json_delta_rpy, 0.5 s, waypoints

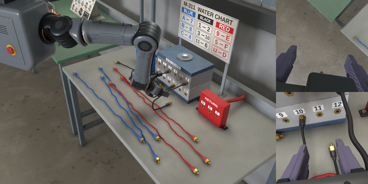R 382 -557 874, 69 -37 -62, -48 -88 -1, 52. L 534 396 1315, 0 0 -100, 0 -100 0, 94. Base. Camera -763 -975 1771, 72 36 -59, 44 -90 -1

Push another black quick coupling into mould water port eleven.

{"right": {"position": {"x": -9.0, "y": -11.6, "z": -20.2}, "rotation": {"roll": -0.4, "pitch": 0.0, "yaw": 1.2}}, "left": {"position": {"x": 0.2, "y": 0.1, "z": 0.2}}, "base": {"forward": 0.1, "left": 0.0, "turn_left": 0.0}}
